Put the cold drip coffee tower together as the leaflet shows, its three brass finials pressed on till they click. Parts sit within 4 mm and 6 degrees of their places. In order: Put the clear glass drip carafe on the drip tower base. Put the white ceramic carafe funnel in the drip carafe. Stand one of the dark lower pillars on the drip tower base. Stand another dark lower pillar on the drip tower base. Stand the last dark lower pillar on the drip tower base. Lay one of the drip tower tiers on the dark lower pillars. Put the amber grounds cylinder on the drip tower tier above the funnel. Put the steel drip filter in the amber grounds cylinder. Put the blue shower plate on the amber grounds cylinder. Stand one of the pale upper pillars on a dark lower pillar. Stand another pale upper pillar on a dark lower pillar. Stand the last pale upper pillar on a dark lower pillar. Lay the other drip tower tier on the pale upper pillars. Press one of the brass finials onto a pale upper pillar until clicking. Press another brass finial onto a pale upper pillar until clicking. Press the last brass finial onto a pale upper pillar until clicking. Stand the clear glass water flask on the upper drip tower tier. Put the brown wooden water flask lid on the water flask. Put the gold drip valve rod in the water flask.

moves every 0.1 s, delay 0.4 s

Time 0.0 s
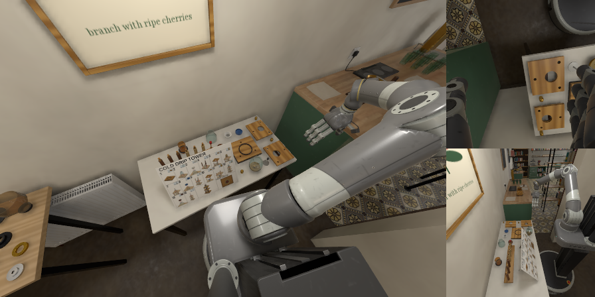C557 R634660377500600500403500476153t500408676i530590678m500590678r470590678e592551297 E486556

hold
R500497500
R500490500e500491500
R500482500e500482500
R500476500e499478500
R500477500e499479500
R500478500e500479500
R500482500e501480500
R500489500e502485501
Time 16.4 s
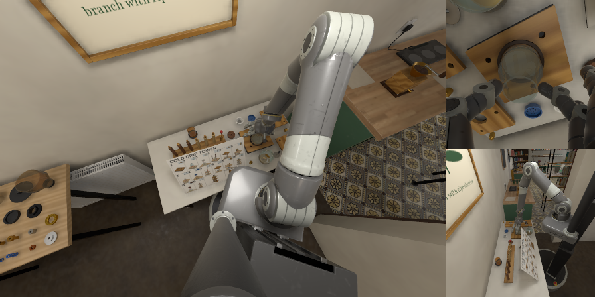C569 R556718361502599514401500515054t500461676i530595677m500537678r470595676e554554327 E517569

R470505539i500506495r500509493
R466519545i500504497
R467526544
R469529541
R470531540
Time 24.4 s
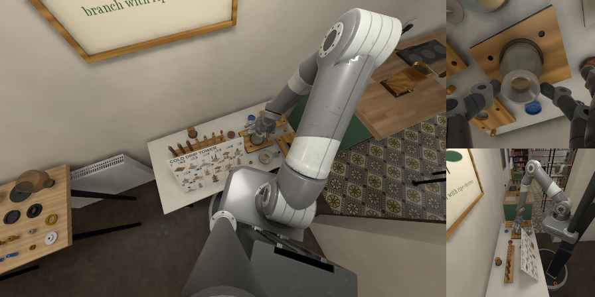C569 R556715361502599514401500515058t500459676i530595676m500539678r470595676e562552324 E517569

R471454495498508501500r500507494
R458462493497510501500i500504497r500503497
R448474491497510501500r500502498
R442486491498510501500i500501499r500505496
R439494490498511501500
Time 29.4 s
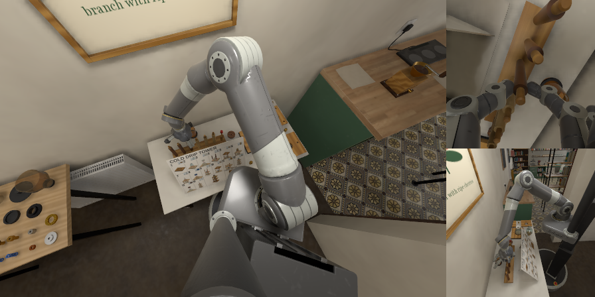C569 R442707342500600500436500577016t500479675i530613666m500518678r470613666e503562324 E517569

R511441501e527468479
R518441502i500495502r500496502e529468477
R524445503i500497502r500496502e531469475
R534451505e533471473
R544460506e533474471
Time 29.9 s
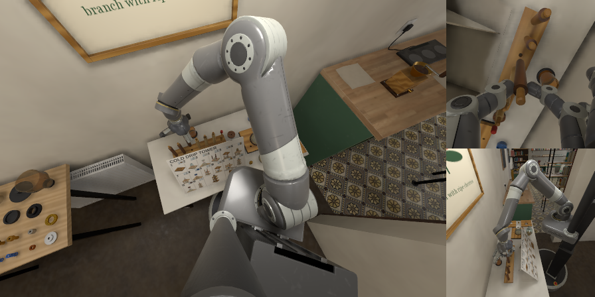C569 R444686342499600500437499577016t500479675i530600674m500518678r470603673e513549318 E517569

R553474507e532479473
R559488507r500498501
R561499508
R561505508
R561507508
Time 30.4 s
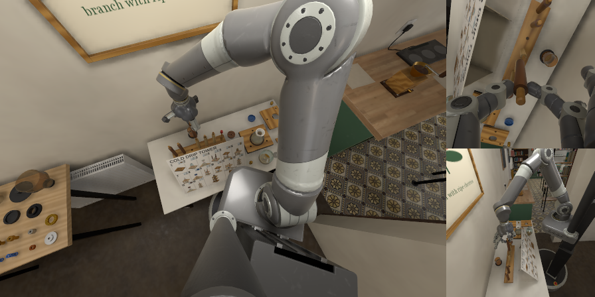C569 R460658344499600501436499577016t500479675i530595676m500518678r470597676e530532303 E517569

R561508508
R561508507
R561507507
R561507508
R561508508
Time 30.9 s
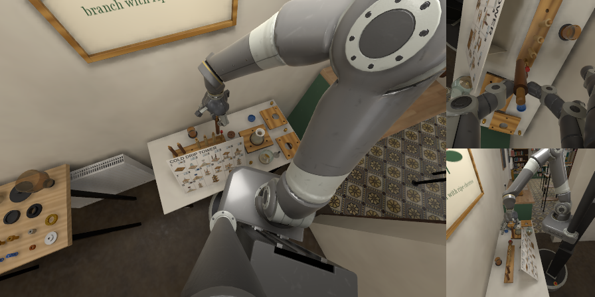C569 R492657348499600500436499577016t500479675i530595677m500518678r470596676e544525291 E517569

R561508508
R560509507
R559512507e524506505
R558517507e527509509
R555525508e528514515
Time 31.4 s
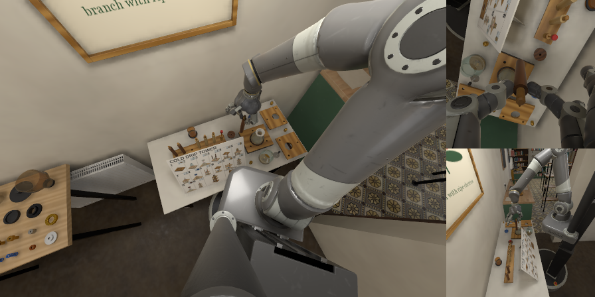C569 R526661352499600500436500577016t500479675i530595677m500518678r470596676e553524286 E517569

R549534507e529518521
R539544505e528523527
R530550504
R519551503
R510546502
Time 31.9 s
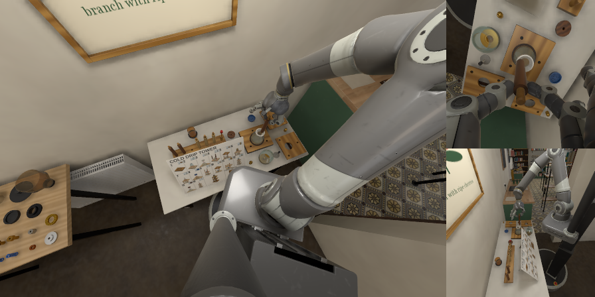C569 R558670356499600500436500577016t500479675i530595677m500518678r470596676e567528290 E517569

R503535500
R500523500
R499511501
hold
hold
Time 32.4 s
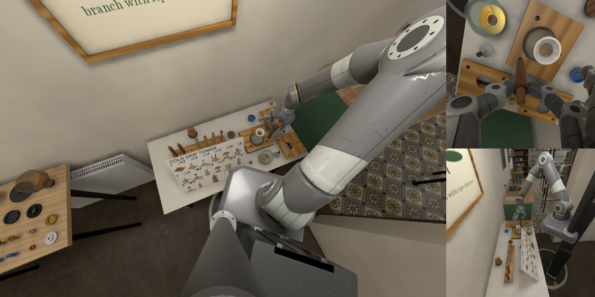C569 R574696358499600499436500577016t500479675i530595677m500518678r470595676e580543306 E517569

hold
hold
hold
R500502499
R500504499
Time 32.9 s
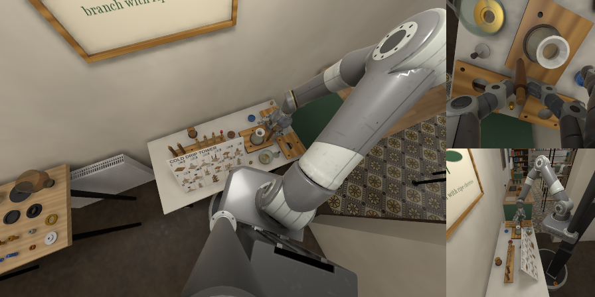C569 R574702358500600500436500577016t500479675i530595677m500518678r470595676e580547311 E517569

R500505500
R500505500
R500504500
R500504500
R500505500
R500505500
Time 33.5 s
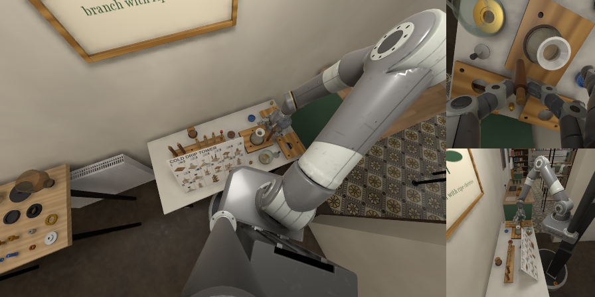C569 R574704358500600500436500577016t500479675i530595677m500518678r470595676e580547312 E517569

R500505500
R500505500
R500505500
R500504500
R500502499
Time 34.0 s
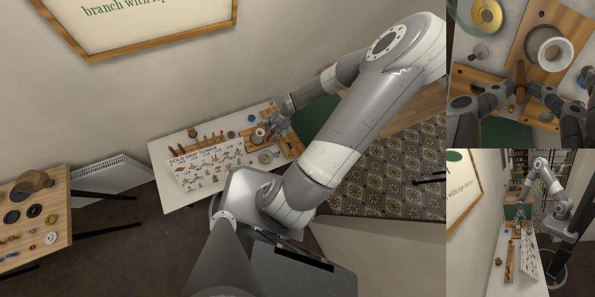C569 R574706358500600500437500577016t500479675i530595677m500518678r470595676e580549313 E517569

hold
hold
hold
Rt500507497m500489496
R500500500t500499500m500499500
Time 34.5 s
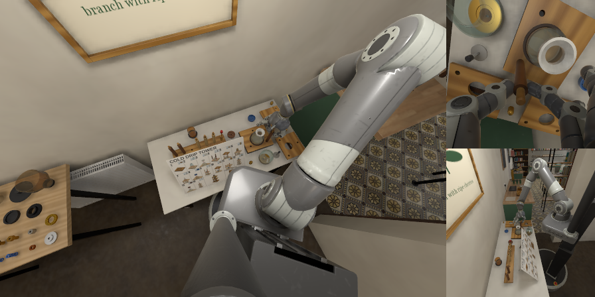C569 R574709358500600500436500577016t500479675i530595677m500518678r470595676e580551315 E517569

Rt500498500m500501500
Rt500498500m500502500
Rt500497500m500503500
R501499500t500495500i500508496m500506500r500508496
R500492500i500517491r500517490
R500484500i500517490r500521487
R499471500i500513491r500518487
R493462501i500506495r500512490
R474466503i500508494r500508494
R453477505i500507495
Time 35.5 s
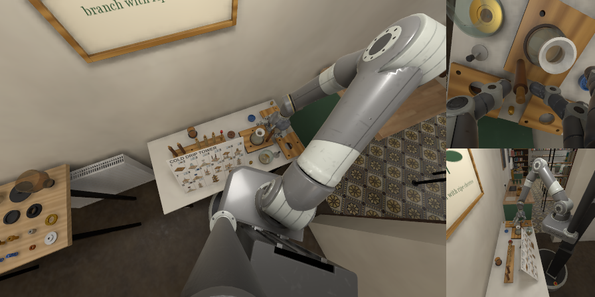C569 R574707358500600500436500577028t500473676i530603673m500525678r470603672e580550314 E517569

R442488508i500513489r500502498
R439496508i500508493
R439500507r500501499
R439501506i500502498
R438501505e472505514
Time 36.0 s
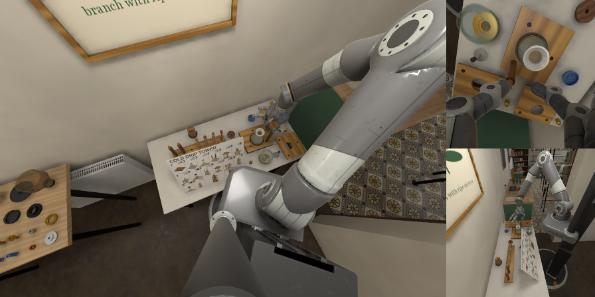C569 R563691360500600500437500577031t500472676i530616664m500526678r470624658e573539306 E517569

R439501504e472505513
R440501501e470505511
R439500498
R439500495
R440501491
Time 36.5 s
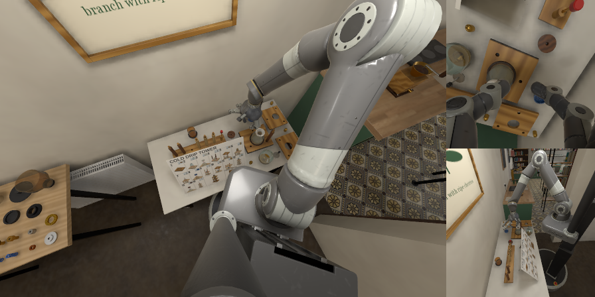C569 R529691363500600500437500577031t500472676i530624657m500526678r470625656e556540313 E517569

R441501488
R441500486
R441500483
R443501480
R443501478
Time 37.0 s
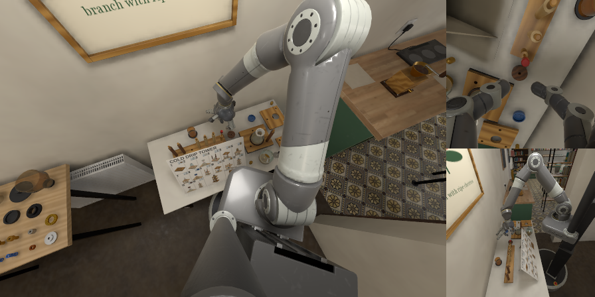C569 R495691361500600500437501577031t500472676i530625657m500526678r470625657e537543319 E517569

R444501476
R445501475
R445501476
R449502477
R455503480e474513496
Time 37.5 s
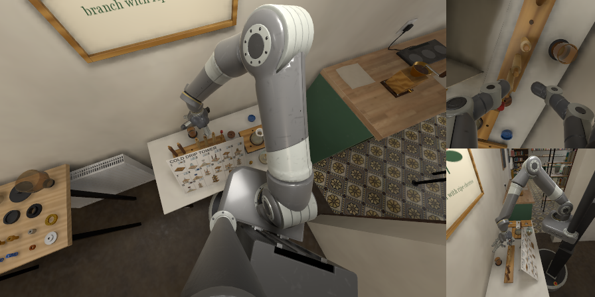C569 R463692352500600500437501577031t500472676i530625657m500526678r470625657e518547318 E517569

R468505486e481512499
R482506492e487508500
R492504496e494504500
hold
hold
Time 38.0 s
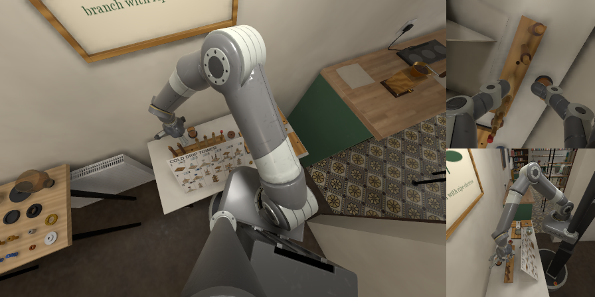C569 R435693339501600500437501577031t500472676i530625657m500526678r470625657e500553315 E517569

hold
hold
R500506500
R501513500
R501520501
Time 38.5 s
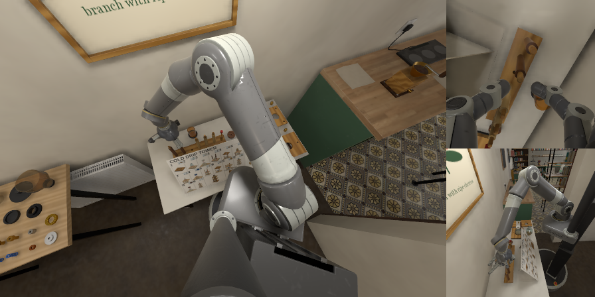C569 R429695337500600500436500577031t500472676i530625657m500526678r470625657e496556315 E517569

R500524501
R500522499
R500517500
R500513501
R500510500
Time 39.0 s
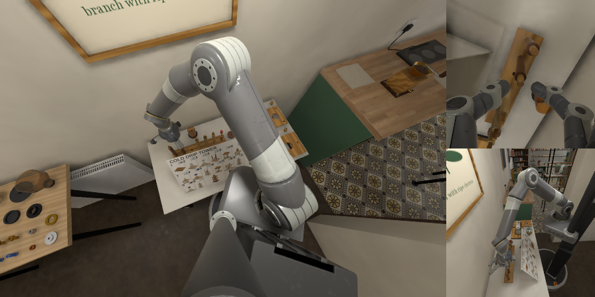C569 R429700337500600500437500577031t500472676i530625657m500526678r470625657e495559316 E517569

R500506499
hold
hold
hold
Rt500504500m500496500
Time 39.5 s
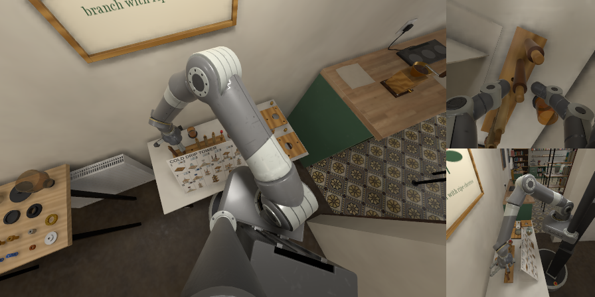C569 R429709337500600500437500577031t500472676i530625657m500526678r470625657e491565318 E517569

Rt500512500m500488500
Rm500488500
Rt500503499i500499501m500495498r500499501
Rt500506497i500494505m500488494r500494505
Rt500512494i500493506m500480490r500493506
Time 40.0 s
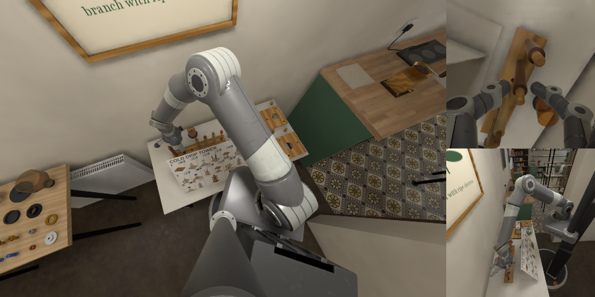C569 R429710337500600500436500577027t500474676i530625657m500524678r470625657e491565318 E517569

R500499500i500492506m500480491r500492506
R500494500t500514495i500492506m500480492r500492506
R500488500t500513495i500492506r500492506
R501483500i500492505r500492505
R501479500i500492505r500492505
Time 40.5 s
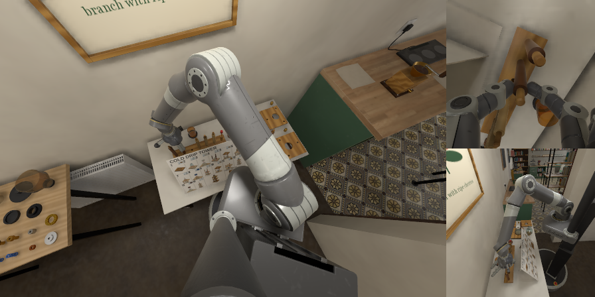C569 R429710337500600500436500577016t500479675i530619662m500518677r470619661e491565318 E517569

R502468500i500492505r500492505
R505457500i500492505r500492505
R511448500i500492504r500492504
R519446501i500494503r500493504
R533456501i500495502r500494503
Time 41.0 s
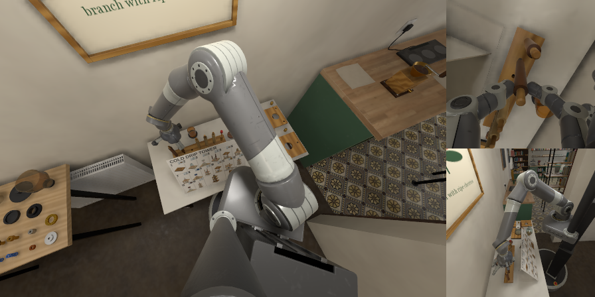C569 R430701337500600500436500577016t500480675i530607670m500518677r470607670e493560317 E517569

R547469502
R556487502
R561502502
R562508502e532488496
R561509504
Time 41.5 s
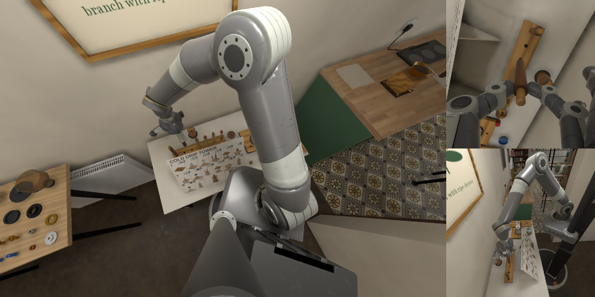C569 R441676337499600501436499577016t500480675i530597675m500518677r470596676e508543308 E517569

R560509507
R560509510
R559509514
R558509518
R556509522
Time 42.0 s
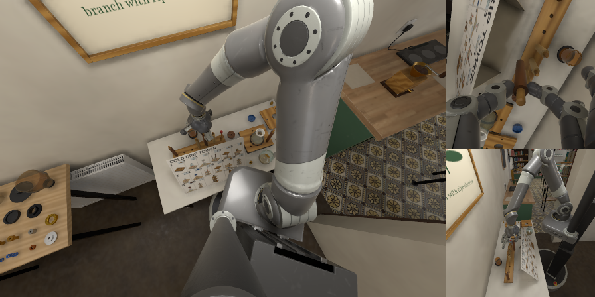C569 R474677339499600500436499577016t500480675i530596676m500518677r470595676e526533303 E517569

R555510525
R553509529
R551509532
R550509534
R549509535
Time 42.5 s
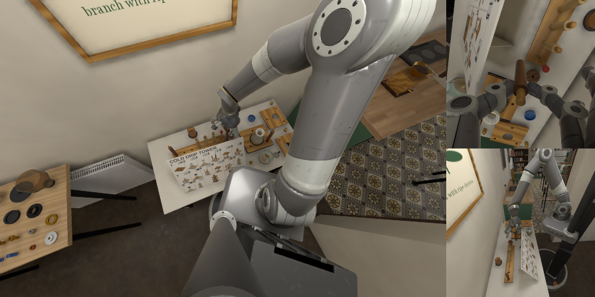C569 R506682348499600500436500577016t500480675i530596676m500518677r470595676e541532304 E517569

R549512535
R546516534
R538524528
R528530521
R515527512
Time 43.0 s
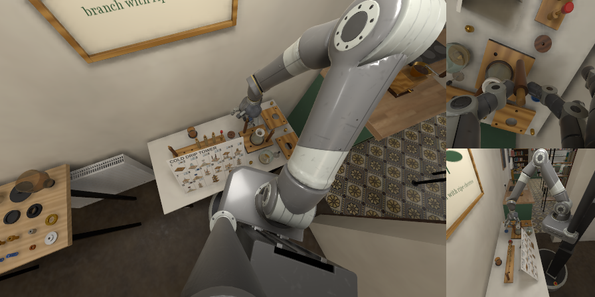C569 R534687367499600499436500577016t500480675i530596676m500518677r470595676e556538311 E517569

R505520505501500499500
R500510501
R499503499
hold
hold
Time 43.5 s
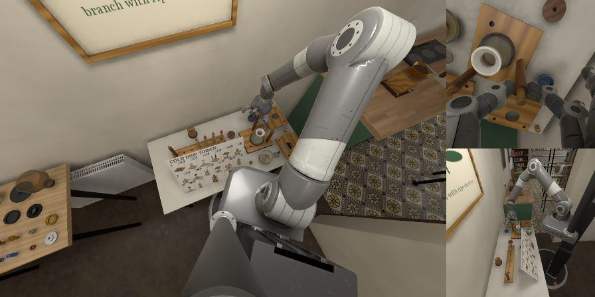C569 R550701378500600499437500577016t500480675i530596676m500518677r470595676e566551322 E517569

hold
R500501500501500501500
R501503500
R501504500
R501504500
R500505500
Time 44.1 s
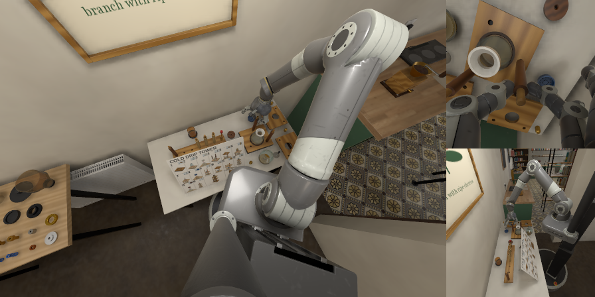C569 R550703378500600500437500577016t500480675i530596676m500518677r470595676e566553324 E517569

R500505500
R500505500
R500505500
R500504500
R500504500
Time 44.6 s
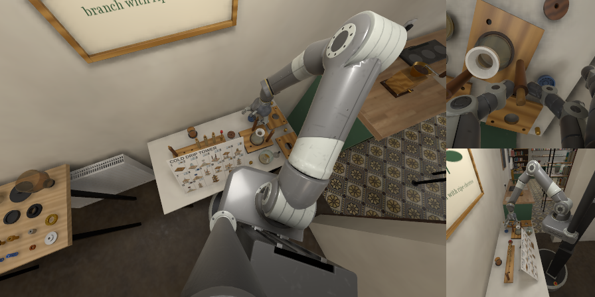C569 R550705378499600501437499577016t500480675i530596676m500518677r470595676e567554325 E517569

R500505500
R499505499
hold
hold
R501500500
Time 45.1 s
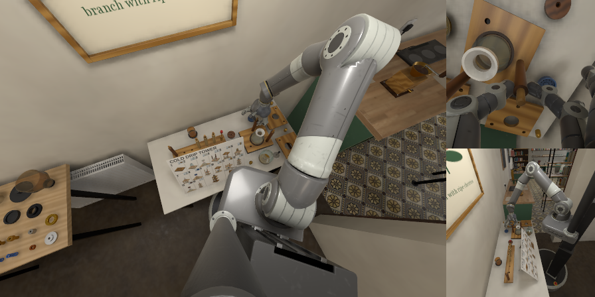C569 R550708378499600501437499577016t500480675i530596676m500518677r470595676e566556326 E517569

hold
hold
hold
Rt500507498m500490497
R500499500t500501500m500499500
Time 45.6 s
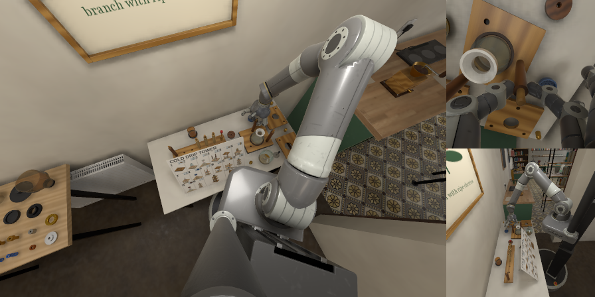C569 R550709378499600501437499577016t500480675i530596676m500518677r470595676e566557327 E517569

Rt500498500m500501500
Rt500497500m500502500
Rt500496499m500503499
R500499500t500496500m500503500
R500494500i500507497m500503500r500507497
R500486500t500497500i500516491m500503500r500517491
R498476499i500517490r500522486e504486486
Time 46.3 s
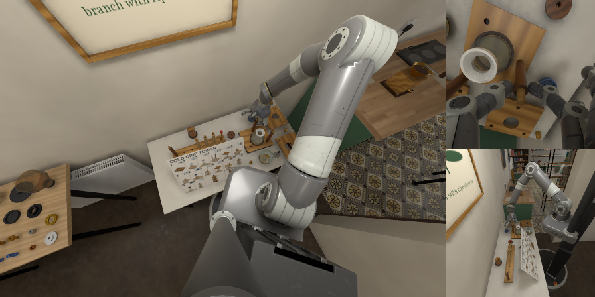C569 R550709378499600501437499577021t500477676i530596676m500521678r470595676e566556327 E517569

R492470497t500498500i500516489m500502500r500518487
R473479490500501500500i500513490r500512491
R451491483i500510492r500508494
R440498480499501500500i500507495
R440498480r500502498
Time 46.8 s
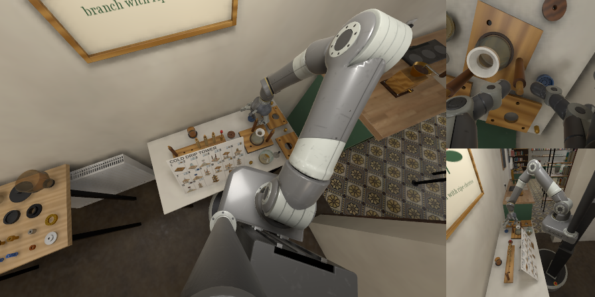C569 R549701378499600501437499577029t500473675i530611667m500525677r470613666e567552323 E517569

R442498479500501500500i500501499
R441497479500502500500r500502498
R440498479r500503497
R441498479500501500500
R441497479500501500500
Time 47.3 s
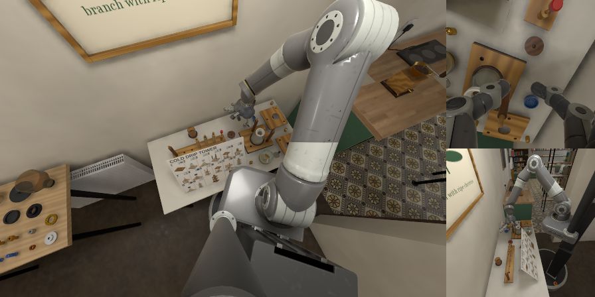C569 R522696369499600501438499578031t500472675i530625657m500526678r470623659e552546320 E517569

R441497479500502500500
R441498480
R441498479499501501500
R441497479499501501500
R441497479500501500500
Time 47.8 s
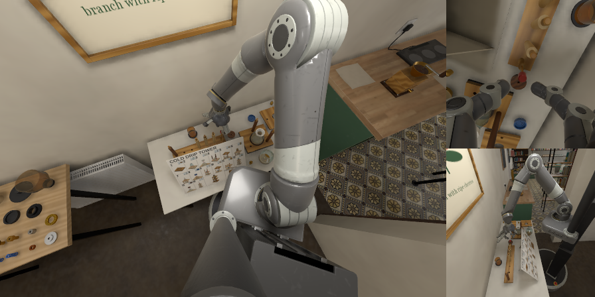C569 R489695357500600501440499580031t500472675i530624657m500526678r470622659e531544318 E517569

R441497479500501500500
R441498479500501501500e469511495
R441498480500501501500e469513495
R442498480500501500500e467515493
R445500481500501500500e469516492
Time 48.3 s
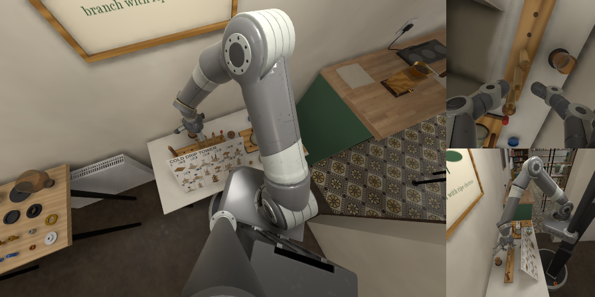C569 R456694346500600500443500582031t500472675i530624657m500526678r470622659e511547315 E517569

R452502483
R466503488
R479504492
R490503496
hold
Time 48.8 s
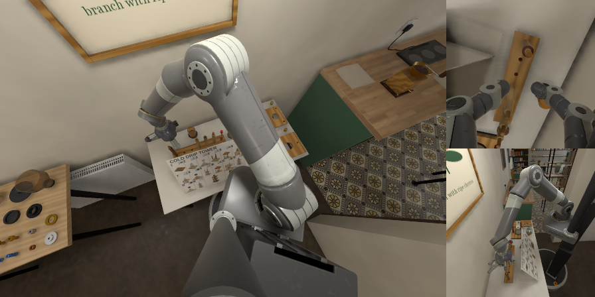C569 R425693335501600499445501583031t500472675i530624657m500526678r470622659e494555312 E517569

hold
hold
hold
R501500500500501500500
R501503500
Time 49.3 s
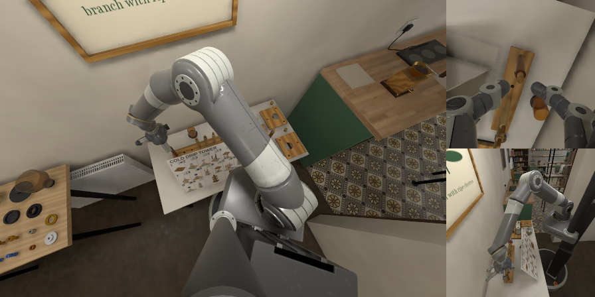C569 R416695332501600500445501583031t500472675i530624657m500526678r470622659e486559310 E517569

R500508500
R500515500
R500522500
R500524500
R500520501
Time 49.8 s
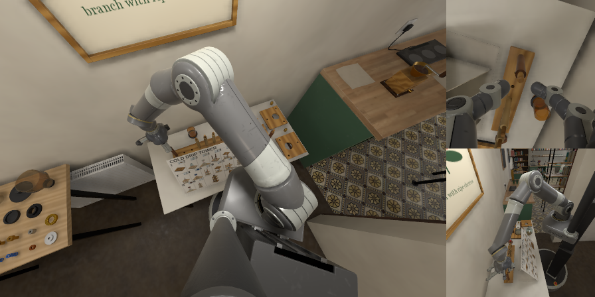C569 R416696332500600500445500584031t500472675i530624657m500526678r470622659e486559310 E517569

R500515500
R501512500
R501508500
R500503500
hold
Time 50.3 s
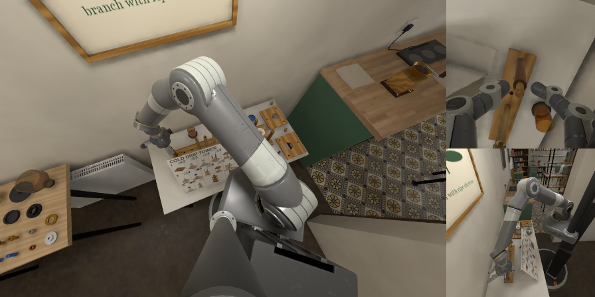C569 R416707332501600500445501584031t500472675i530624657m500526678r470622659e483566312 E517569

hold
Rt500503501m500497501r500502498
Rt500511501m500489501
Rt500511500m500489500
Rt500503499m500496498
Rt500506497i500496503m500490495r500501499
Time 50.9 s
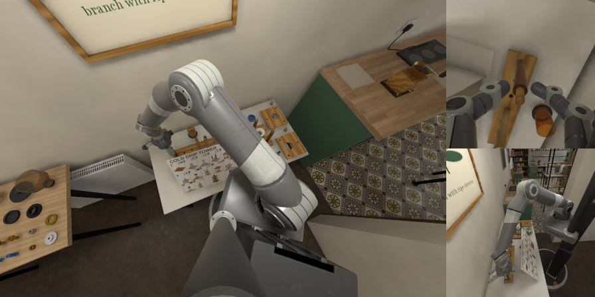C569 R416710332500600500445500584031t500472675i530624657m500526678r470622659e481568312 E517569

Rt500511495i500493506m500481492r500497502
R500499500t500514494i500492506m500478491r500494505
R500494500t500513495i500492506r500493505
R500489500i500492506r500495504
R502483500i500492505r500496503
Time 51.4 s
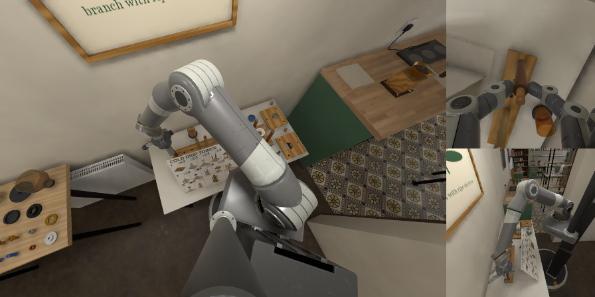C569 R417710332500600500445500584017t500479676i530622659m500519678r470620661e481568312 E517569

R504478500i500492505r500494504
R513470502i500492505r500497502
R525463503i500492504
R538461505500500500500i500492504r500499501
R547464505i500493504
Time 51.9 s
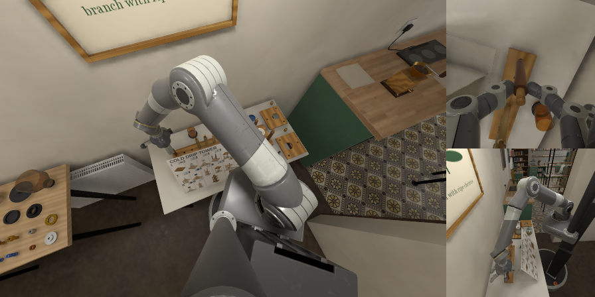C569 R417704332500600500445500584016t500479675i530609668m500518677r470610669e483565312 E517569

R552468506
R554471507i500496502r500501499
R555474507
R556475507i500498501r500500499
R556475507r500497502
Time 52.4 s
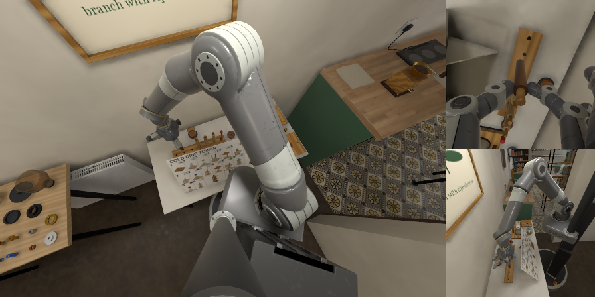C569 R435685334499600501445499584016t500479675i530598674m500518677r470607671e498548308 E517569

R556475506r500494503
R556476507
R556476507
R556475507r500496502
R556475507
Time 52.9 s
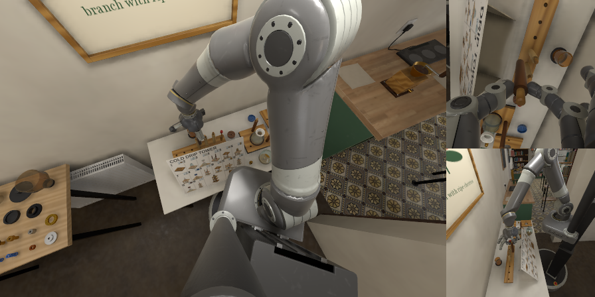C569 R465670338499600501445499584016t500479675i530595676m500518677r470606671e520532299 E517569

R555475507r500496502
R555475507
R557477507
R557481508
R557494508
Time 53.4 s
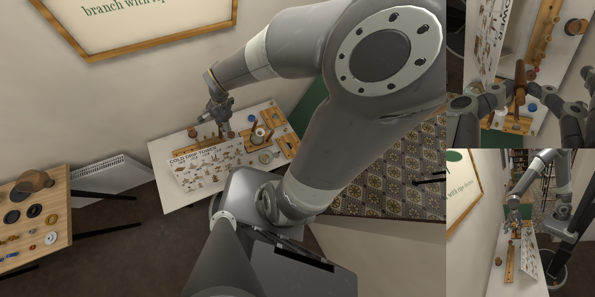C569 R496657342499600501445499584016t500479675i530595676m500518677r470598675e536522282 E517569

R555510507
R547529506
R537544505t500513495r500498500
R525553504
R517557503
